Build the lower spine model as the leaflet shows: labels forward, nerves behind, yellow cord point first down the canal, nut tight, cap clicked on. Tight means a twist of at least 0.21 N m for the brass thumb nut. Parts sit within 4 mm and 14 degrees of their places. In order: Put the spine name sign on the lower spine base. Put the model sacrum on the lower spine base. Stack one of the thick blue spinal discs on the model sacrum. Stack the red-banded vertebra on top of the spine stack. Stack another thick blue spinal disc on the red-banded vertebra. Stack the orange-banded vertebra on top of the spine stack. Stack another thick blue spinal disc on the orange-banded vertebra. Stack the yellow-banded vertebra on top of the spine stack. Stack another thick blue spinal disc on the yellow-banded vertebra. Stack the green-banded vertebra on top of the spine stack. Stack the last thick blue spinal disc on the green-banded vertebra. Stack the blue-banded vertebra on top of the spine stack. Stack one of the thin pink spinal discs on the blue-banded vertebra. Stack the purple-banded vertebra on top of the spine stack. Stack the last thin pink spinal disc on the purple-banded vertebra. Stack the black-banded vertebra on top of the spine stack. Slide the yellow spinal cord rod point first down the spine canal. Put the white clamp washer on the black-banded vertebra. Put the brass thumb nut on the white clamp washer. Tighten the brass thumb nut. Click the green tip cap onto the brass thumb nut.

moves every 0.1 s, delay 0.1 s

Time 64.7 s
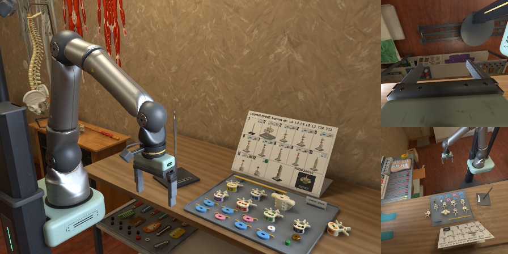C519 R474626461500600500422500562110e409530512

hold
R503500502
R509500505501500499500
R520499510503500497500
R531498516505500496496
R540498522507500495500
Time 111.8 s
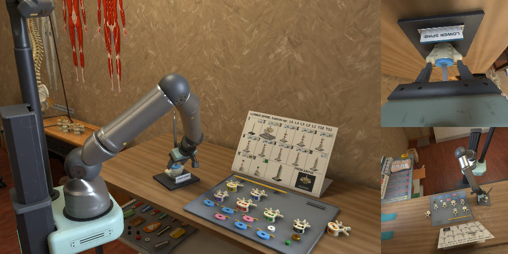C519 R481672608464579550419500442063e486562515

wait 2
R504499495
R509497488
R516494478
R522492470500502500500
R527493467500506500500
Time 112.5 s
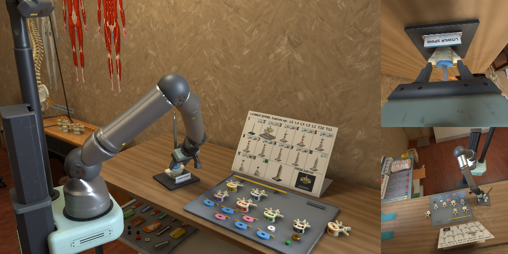C519 R485670602464579550419500442063e485561511

R530495468500510500500e493493475
R531496471500514500500
R529497475500517500500
R529499477500518500500
R529499477500519500500
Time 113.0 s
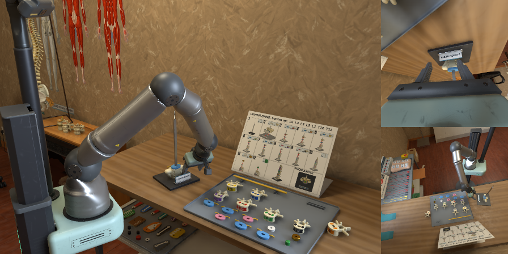C519 R501667586476579557408500461063e482558497

R529499476500519500500
R529499476500518500500
R529499477500518500500
R529498476500519500500
R529499476500519500500
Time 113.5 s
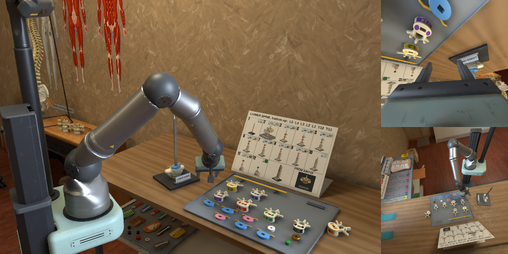C519 R517667573497579562400500495063e478556487

R529499476500518500500
R529499475500518500500
R529499475500519500500
R529498475500519500500
R528498475500518500503
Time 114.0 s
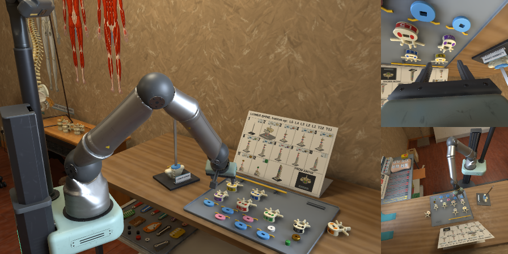C519 R533666559519579559405500531063e475555482

R528499475500518500500
R527499476499518500500
R522499480499514499500
R514499487500509499500
R507500493500505500500
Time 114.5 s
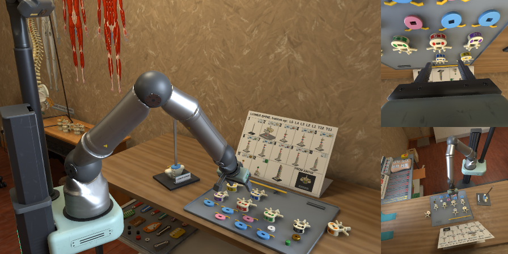C519 R548665545538579549421500561066e474554481

hold
hold
R500500500
hold
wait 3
R500506500
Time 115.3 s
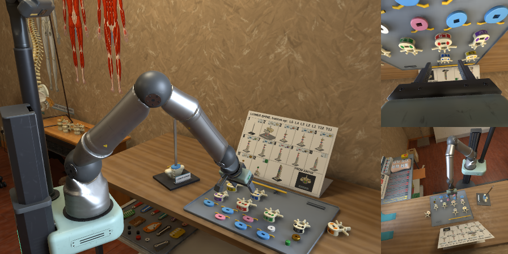C519 R550665544539579548422500563066e474554481

R500513501
R500522501
R500529500500499500500
R500532499
R500530499
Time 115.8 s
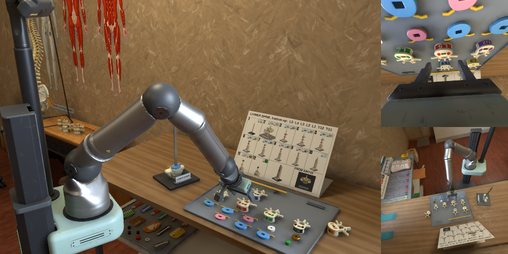C519 R550676544538579548422500562066e479561478

R500523500
R500515500
R499507500
hold
R500501500
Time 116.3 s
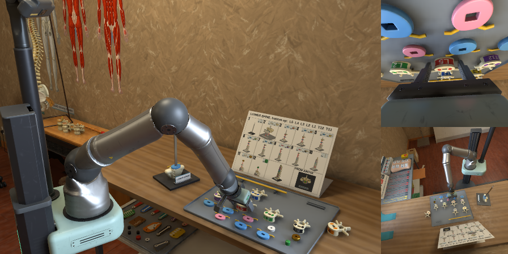C519 R549685544538579548422500562066e485571474

hold
R500500500500500500476
hold
hold
hold
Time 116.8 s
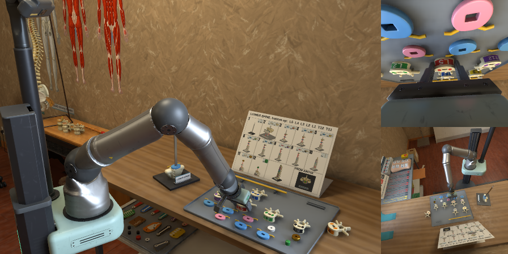C519 R549685544538579548422500562048e485571473

hold
R500500500500500500492
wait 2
R500493500
R500485500
R499474502500499500500
R497466504500497500500
R491461508499494501500e477464524
